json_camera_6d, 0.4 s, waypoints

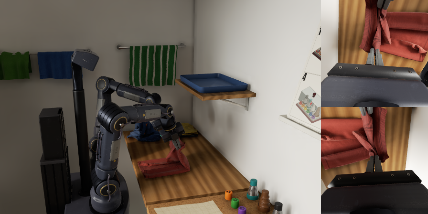R 87 197 1484, 33 80 51, 90 -43 9, 2. L 53 167 1597, 41 90 15, -87 44 -24, 3. Base. Camera 729, -1 -96 -27
{"right": {"position": [0.087, 0.197, 1.484], "rotation": [-0.286, -0.426, 0.858, 0.900, -0.426, 0.089], "gripper": 0.002}, "left": {"position": [0.053, 0.167, 1.597], "rotation": [0.277, 0.030, -0.961, -0.868, 0.436, -0.236], "gripper": 0.003}, "base": [0.000, 0.000, 0.000]}

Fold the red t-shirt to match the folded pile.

{"right": {"position": [0.044, 0.210, 1.474], "rotation": [-0.280, -0.432, 0.857, 0.845, -0.535, 0.006], "gripper": 0.004}, "left": {"position": [0.010, 0.179, 1.587], "rotation": [0.271, 0.003, -0.962, -0.796, 0.562, -0.223], "gripper": 0.000}, "base": [0.000, 0.000, 0.000]}
